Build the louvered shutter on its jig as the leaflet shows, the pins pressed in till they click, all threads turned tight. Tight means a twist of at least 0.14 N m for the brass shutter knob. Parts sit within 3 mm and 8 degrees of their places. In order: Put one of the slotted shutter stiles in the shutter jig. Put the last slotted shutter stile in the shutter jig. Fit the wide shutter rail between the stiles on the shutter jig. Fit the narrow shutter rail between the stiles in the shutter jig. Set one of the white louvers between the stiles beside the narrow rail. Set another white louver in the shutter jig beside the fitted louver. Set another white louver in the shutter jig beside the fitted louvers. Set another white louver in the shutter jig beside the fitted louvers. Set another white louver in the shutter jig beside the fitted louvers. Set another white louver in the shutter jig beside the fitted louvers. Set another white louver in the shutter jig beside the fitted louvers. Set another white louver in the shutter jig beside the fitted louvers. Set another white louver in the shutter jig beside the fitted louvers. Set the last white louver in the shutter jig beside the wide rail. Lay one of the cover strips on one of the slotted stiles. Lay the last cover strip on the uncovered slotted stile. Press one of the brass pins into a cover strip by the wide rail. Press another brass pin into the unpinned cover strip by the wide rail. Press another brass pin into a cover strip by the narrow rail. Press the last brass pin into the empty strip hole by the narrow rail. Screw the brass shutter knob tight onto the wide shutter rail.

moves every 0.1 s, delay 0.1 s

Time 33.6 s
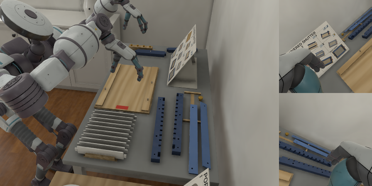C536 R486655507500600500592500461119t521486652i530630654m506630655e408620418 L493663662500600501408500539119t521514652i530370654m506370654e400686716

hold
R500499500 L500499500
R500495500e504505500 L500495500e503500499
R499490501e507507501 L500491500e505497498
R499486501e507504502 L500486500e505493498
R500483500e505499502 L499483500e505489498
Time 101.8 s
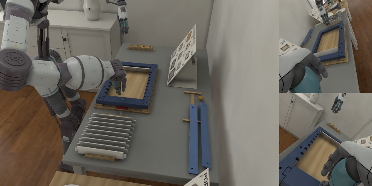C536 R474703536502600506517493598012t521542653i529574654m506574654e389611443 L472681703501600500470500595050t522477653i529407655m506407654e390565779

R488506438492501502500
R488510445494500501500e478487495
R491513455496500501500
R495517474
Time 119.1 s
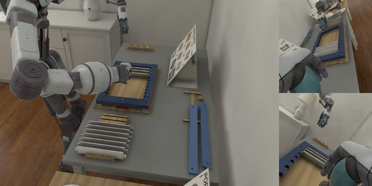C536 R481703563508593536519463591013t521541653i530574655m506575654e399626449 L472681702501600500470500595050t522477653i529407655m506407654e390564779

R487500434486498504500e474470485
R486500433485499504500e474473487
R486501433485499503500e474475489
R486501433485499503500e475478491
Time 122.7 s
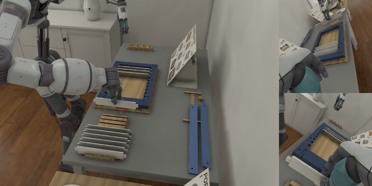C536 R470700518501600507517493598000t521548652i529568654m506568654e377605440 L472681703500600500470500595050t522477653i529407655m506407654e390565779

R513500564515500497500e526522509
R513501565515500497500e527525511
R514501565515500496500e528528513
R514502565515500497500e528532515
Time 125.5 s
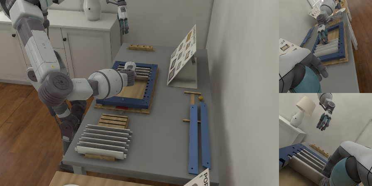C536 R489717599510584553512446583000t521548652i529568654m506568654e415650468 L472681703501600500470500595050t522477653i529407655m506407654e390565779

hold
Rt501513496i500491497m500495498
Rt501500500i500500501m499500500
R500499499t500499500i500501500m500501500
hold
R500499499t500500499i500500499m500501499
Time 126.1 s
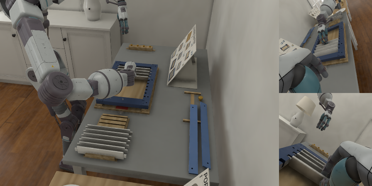C536 R489716599510584553512446583004t521546653i529570655m506570655e415650468 L472681703501600500470500595050t522477653i529407655m506407654e390565779

R500497499t500500499i500501499
R499489494t500497500i500503500m500504500
R498480488t500497500i500504500m500503500
R496476480i500502500
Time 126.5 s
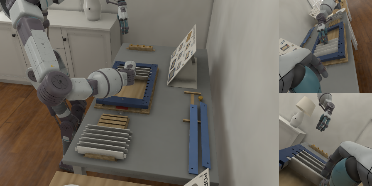C536 R489713597511584553512446583007t521544652i529572654m506572654e414649467 L472681703501600500470500595050t522477653i529407655m506407654e390565779

R494478472499500500500i500501500m500502500e486478480
R491482457497500501500t500499501e480472475
R489487444494500501500i501501500e473467471
R486493436491500502500e470464471
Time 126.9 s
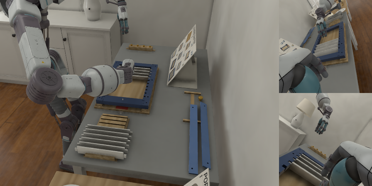C536 R486705583510586551513448585012t521542653i529574654m506575654e408639458 L472681703501600500470500595050t522477653i529407655m506407654e389565779

R486495435489500502500e471462474
R486497434487500503500e473462478
R486499434486500504500e473465481
R486500435485500504500e474468484
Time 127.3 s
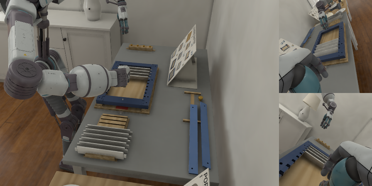C536 R479703556508593536515463592012t521542653i530574654m506575654e395624448 L472681703501600500470500595050t522477653i529407655m506407654e389565779

R487500434485500503500e474470486
R487500434485500503500e474473488
R487501434486500503500e475477491
R487501434486500503500e475479493
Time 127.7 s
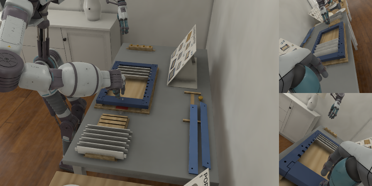C536 R473703528504598517516482597012t521542653i530574654m506575654e384612442 L472681703501600500470500595050t522477653i529407655m506407654e390565779

R487501434485501503500e476480494
R486503434487501503500
R486505435489500503500
R488506439492500502500
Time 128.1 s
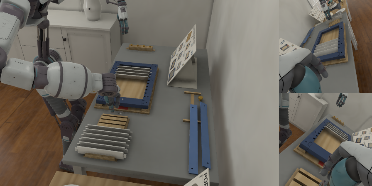C536 R467704501501600500518500598012t521542653i530574654m506575654e373604439 L472681703500600500470500595050t522477653i529407655m506407654e390565779

R489510449495500502500
R493517467
R497522484
R500525496
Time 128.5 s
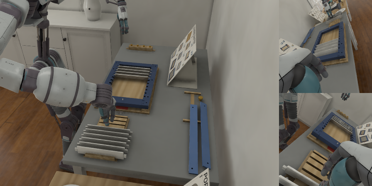C536 R462709483499600494517506598012t521542653i530574654m506575654e367601438 L472681702501600500470500595050t522477653i529407655m506407654e390565779

R501524500
R500516501
R500506500
hold
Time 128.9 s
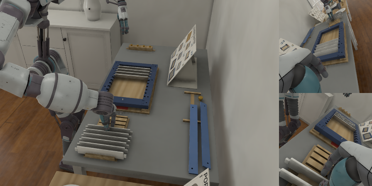C536 R463717482499600494517506598012t521542653i530574654m506575654e370605439 L472681703501600500470500595050t522477653i529407655m506407654e390565779

hold
hold
hold
Rt500504500i500498500m500497500
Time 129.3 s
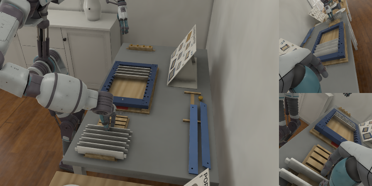C536 R463717482499600493517507598012t521542653i530574654m506575654e370605439 L472681703501600500470500595050t522477653i529407655m506407654e390564779

Rt500505500i500496500m500495500
Rt500505500
Rt500500499i500496500m500495500
Rt500499500i500496500m500495500
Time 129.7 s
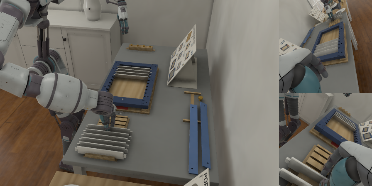C536 R463717482499600493517507598005t521545654i530571654m506570654e370605439 L472681703501600500470500595050t522477653i529407655m506407654e390565779

Ri500496500m500499500
Ri500496500
Rt501506498i500498499m500498499
Rt502517494i499492496m500494497
